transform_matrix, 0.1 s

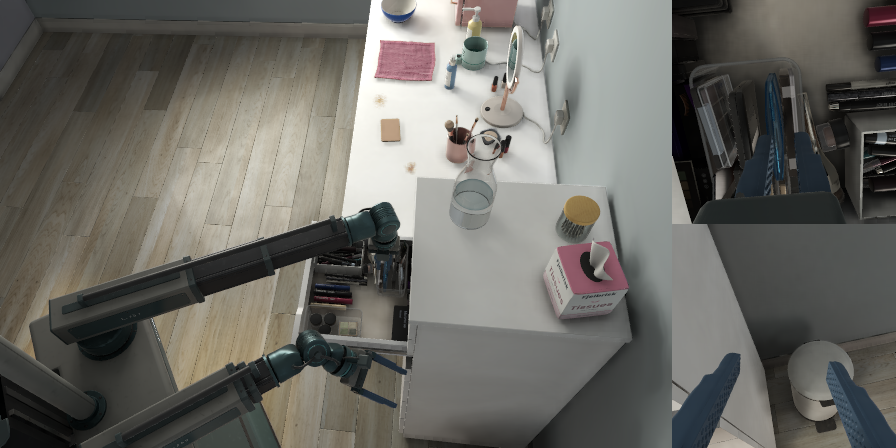R 616 -278 161, 59 -51 -62, -74 -66 -16, 67. L 777 61 71, 0 1 -100, -83 56 1, 16. Camera 384 -618 1470, 20 52 -83, 89 -45 -7
right matrix: 0.328 -0.736 0.592 0.616 -0.556 -0.657 -0.509 -0.278 0.764 -0.162 -0.625 0.161; gripper: 0.067
left matrix: -0.560 -0.828 -0.002 0.777 -0.828 0.560 0.006 0.061 -0.004 0.005 -1.000 0.071; gripper: 0.016

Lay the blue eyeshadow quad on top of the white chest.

right matrix: 0.327 -0.736 0.592 0.616 -0.555 -0.657 -0.509 -0.278 0.764 -0.162 -0.624 0.161
left matrix: -0.560 -0.828 -0.002 0.781 -0.828 0.560 0.006 0.056 -0.004 0.005 -1.000 0.071
